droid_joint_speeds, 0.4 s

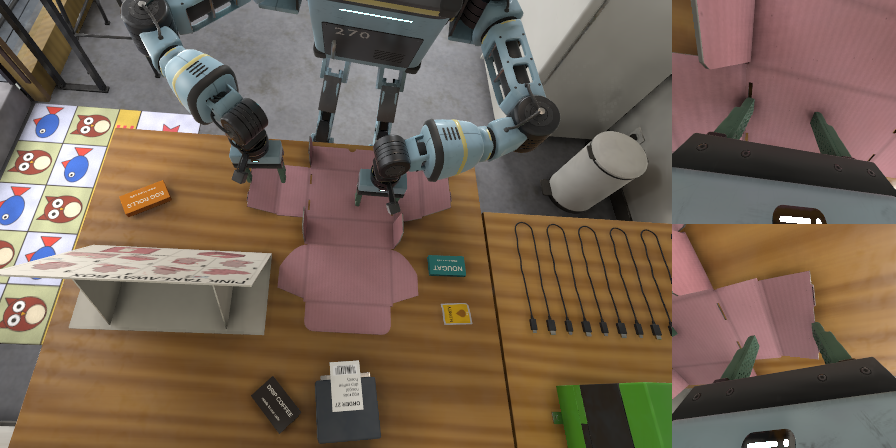R joints 117 46 -93 104 91 -80 51, 507 -201 62, -1 11 -99, 11 -99 -12, 75. L joints 112 25 -93 97 -99 84 -101, 500 82 15, 0 0 -100, 10 -99 0, 80. Torso joints 358. Base. Camera 984 -17 889, -42 1 -91, -15 99 8

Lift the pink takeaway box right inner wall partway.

[-0.19, 0.03, 0.01, -0.06, -0.05, 0.17, -0.12, 0.46, 0.00, 0.00, 0.00, 0.00, 0.00, 0.00, 0.00, 0.27, 0.000, 0.000, 0.000, 0.000]
